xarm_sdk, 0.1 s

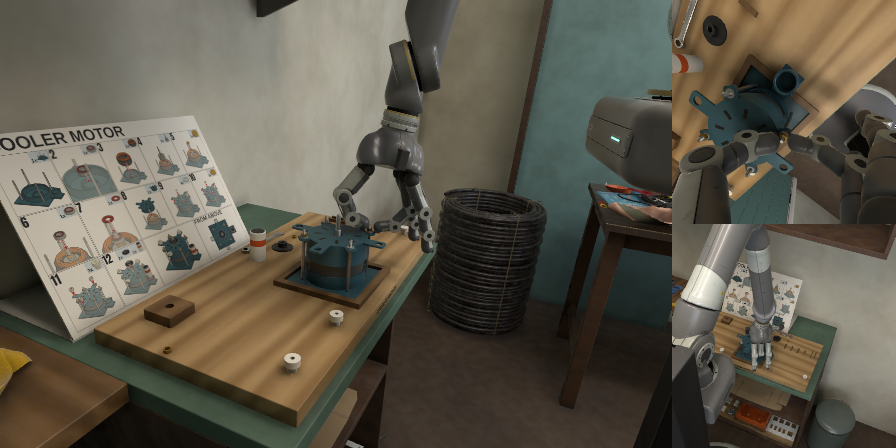R 461 -74 116, 15 11 -98, -86 -47 -18, 9, tips 0 -18 158, 30 97 174, 0 15 160, -30 100 174. Camera 305 635 379, 28 -90 -34, -95 -32 6
arm.set_servo_cartesian([461.4, -74.1, 115.6, -169.5, 1.5, -60.9])
arm.set_gripper_position(50)
arm.move_thumb(0.0, -17.6, 158.3)
arm.move_index(30.3, 97.3, 174.3)
arm.move_middle(0.0, 14.6, 160.4)
arm.move_ring(-30.3, 100.1, 173.9)

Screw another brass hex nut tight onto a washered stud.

arm.set_servo_cartesian([462.1, -75.3, 116.5, -170.0, -3.4, -33.3])
arm.set_gripper_position(48)
arm.move_thumb(0.0, -16.6, 158.3)
arm.move_index(30.3, 101.3, 172.3)
arm.move_middle(0.0, 14.3, 160.3)
arm.move_ring(-30.3, 104.1, 171.9)
